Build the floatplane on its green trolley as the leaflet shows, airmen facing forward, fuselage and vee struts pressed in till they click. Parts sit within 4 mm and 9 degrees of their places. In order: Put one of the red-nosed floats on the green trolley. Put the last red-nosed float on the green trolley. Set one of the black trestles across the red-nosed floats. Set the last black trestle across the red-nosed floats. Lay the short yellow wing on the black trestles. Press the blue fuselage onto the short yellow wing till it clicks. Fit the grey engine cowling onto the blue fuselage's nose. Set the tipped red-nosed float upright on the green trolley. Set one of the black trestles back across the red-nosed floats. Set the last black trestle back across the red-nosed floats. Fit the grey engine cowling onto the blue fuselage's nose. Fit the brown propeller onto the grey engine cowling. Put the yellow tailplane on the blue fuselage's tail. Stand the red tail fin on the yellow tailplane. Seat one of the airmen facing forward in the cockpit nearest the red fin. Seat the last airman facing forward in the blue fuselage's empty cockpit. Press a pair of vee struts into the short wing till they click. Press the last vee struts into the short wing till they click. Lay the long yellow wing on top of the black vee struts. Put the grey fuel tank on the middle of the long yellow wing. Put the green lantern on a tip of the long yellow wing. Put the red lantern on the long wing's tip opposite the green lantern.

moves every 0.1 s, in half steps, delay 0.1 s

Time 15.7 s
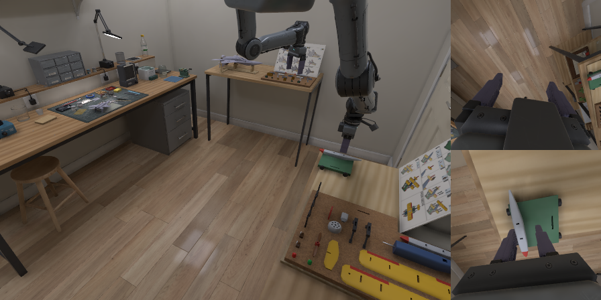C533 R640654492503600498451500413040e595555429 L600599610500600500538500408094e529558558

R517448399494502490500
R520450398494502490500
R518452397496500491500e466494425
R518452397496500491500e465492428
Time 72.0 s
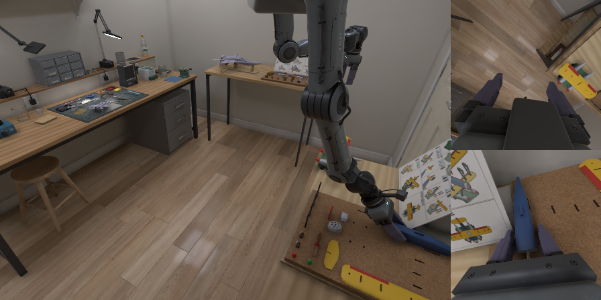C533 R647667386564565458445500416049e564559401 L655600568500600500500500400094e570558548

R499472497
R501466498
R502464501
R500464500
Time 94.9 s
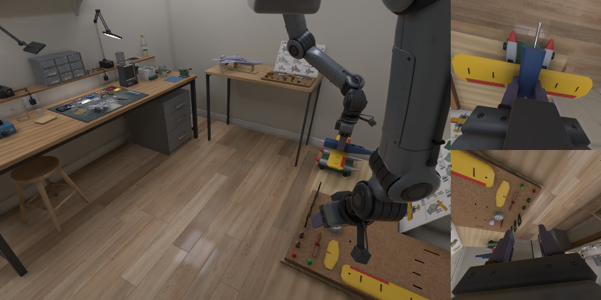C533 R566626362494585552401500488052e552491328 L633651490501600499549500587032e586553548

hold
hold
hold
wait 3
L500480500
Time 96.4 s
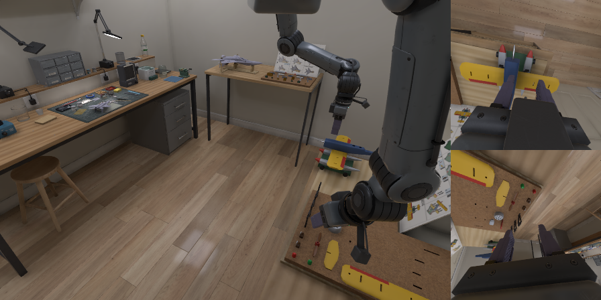C533 R566626362494585553401500488052e552491328 L627636506501600499549500587048e576553563

L464484603e450472578
L462484602e453462579
L465484601e456454579
L465484601e457448577
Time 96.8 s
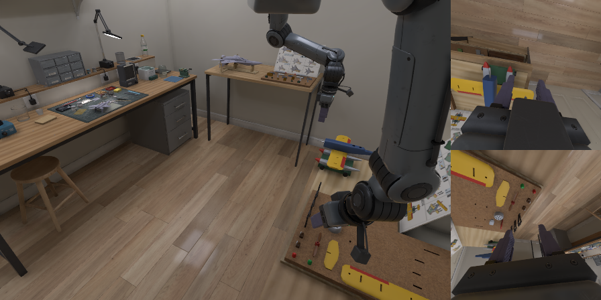C533 R566626362494585552401500488052e552491328 L618632532501600499549500587048e562543585

L466484597e459444571
L472486582e467448557
L477490563e476458544
L485494539e485472526
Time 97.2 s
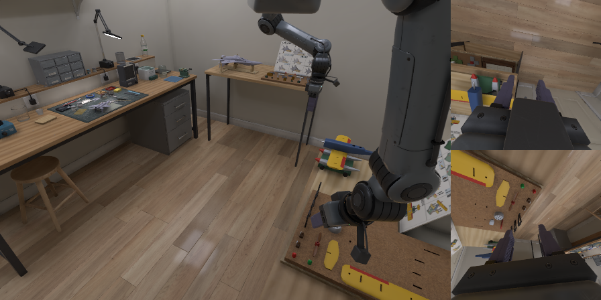C533 R566626362494585553401500488052e552491328 L612629550501600499549500587048e556534596

L493496523
hold
L499500502
hold
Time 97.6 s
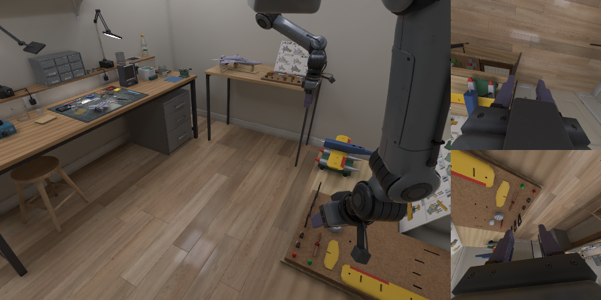C533 R566626362494585552401500488052e552491328 L610628556501600499549500587048e554530600

hold
B500500501
B498502508
B493507520
B488512535
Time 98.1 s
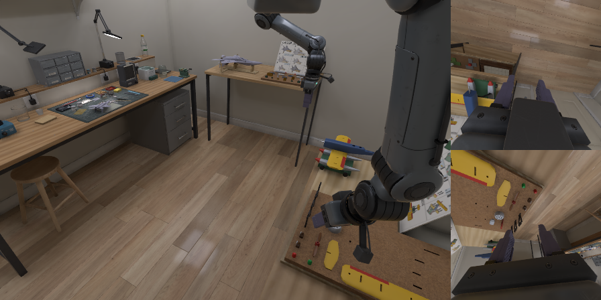C533 R569626364492585552401500485052e555491329 L606628559501600499546500589048e549530601

B484515548
B481518558
B479521565
B477522570
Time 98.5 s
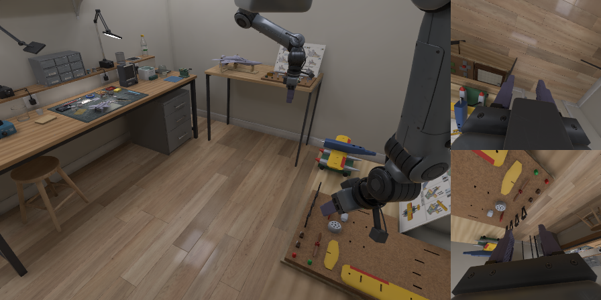C533 R577626375485585551404500471052e567491337 L586628574501600499533500594048e528530607

B476522571
B477521569
B479520564
B481518557
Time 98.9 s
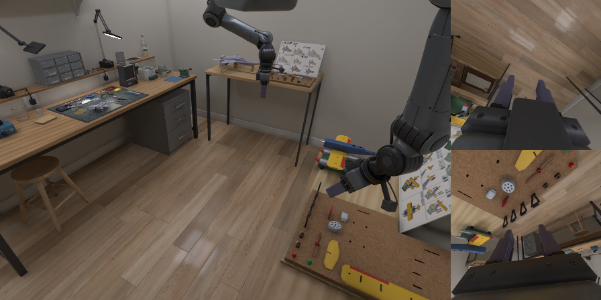C533 R586626395474585546413500451052e585491355 L552628590501600500512500599048e489530610

B485515547
B489511534
B494506520
hold
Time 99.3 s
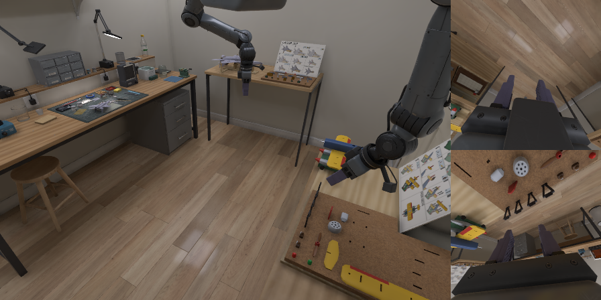C533 R590626408468585542420500440052e595491370 L529628597501600500498500600048e460530606

hold
hold
hold
hold
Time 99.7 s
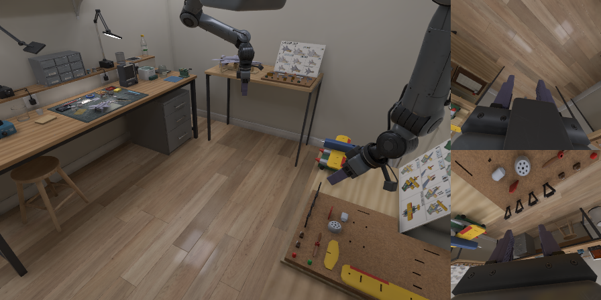C533 R590626407468585542420500440052e595491370 L530628596501600500498500600048e460530606

R501504498493510501504 L500500487501510498500
R502510496485522504500 L499502470501520498500
R502518492477536506500 L498504452504534497500
R505524491472548506500 L498504436506546496500
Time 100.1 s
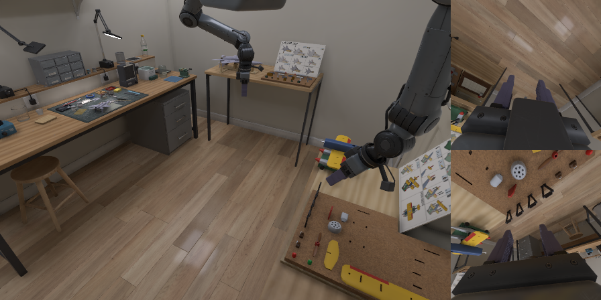C533 R590627407471588539414494450056e595491370 L530628592502600500509499600048e460530606

R504524488470552505500 L497504422507554495500
R505524489470554505500 L496506415507560495500
R506524492471556503500 L497506413509562496500
R505524491473558500500 L499504414509562496500
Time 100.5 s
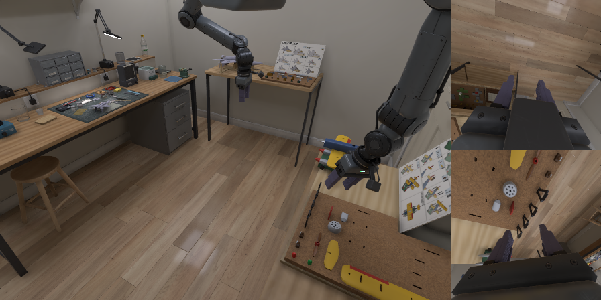C533 R591634404482595526402483497056e594494370 L529629572507600505555492583048e459532604

R504524488476558499500 L498504411509562496500
R504524488479556498500 L498506416511560496500e536510509
R505520491481548497500 L499504428510550498500e555508519
R504514496486538497500 L499502444507540499500e576504527
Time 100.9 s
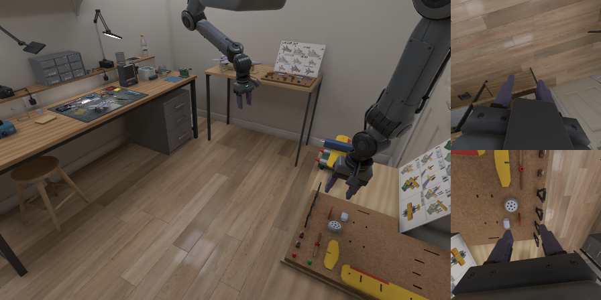C533 R592638402492598516408486536056e592496370 L529630556512599508583486555048e463533604

R504512496488534496500 L497504449507536499500e593502529
R504516493488540494500 L496506442509540500500e609506519
R502520492487548491500 L493506429511550501500e623516500
R505520489485554490500 L493506420513556502500e624526477
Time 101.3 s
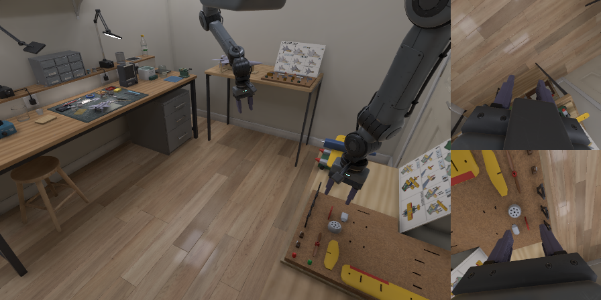C533 R593642401499600508423494563056e591500370 L528631543515598511595482526048e483535610

R505520489486556488500 L493506416514558503500e612534451
R505522489488558485500 L494506414516560504500e593540431
R501524489488560483500 L494506414516560504500e567546417
R504522488491560482500 L492506413518560505500e539552405
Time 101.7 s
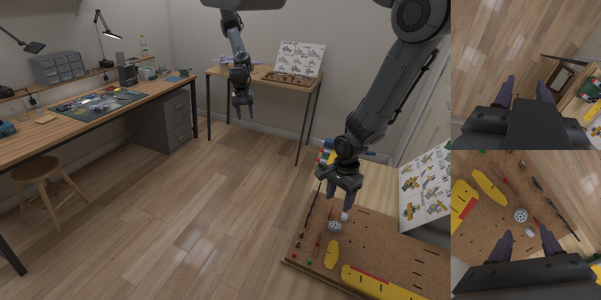C533 R594647398510599496458508590056e587506370 L528632525520597514596483479048e509541600

R505520489492558480500 L495504412520560505500e521552396
R505520489493558479500 L497504413518556505500e509546393
R505522491494558477500 L496506419518554505500e504540390
R503522490497556474500 L495508430518548505500e504528399
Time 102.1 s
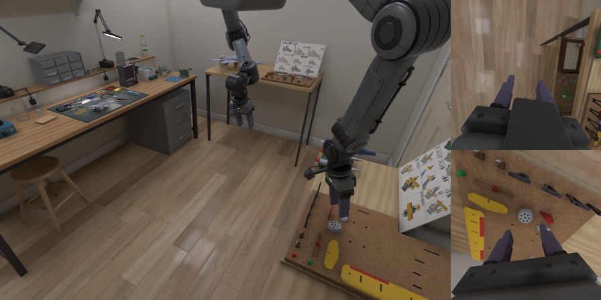C533 R595651396521596483504517598056e581513371 L527634506525595518577492437048e516552578

R504520488498554472500 L498512447514536503500e513514417
R505520491499554470500 L498516468510522503500e521502441
R506520492502554470500 L501516485504510502500e524496465
R504520493502548470500 L498512495502504501500
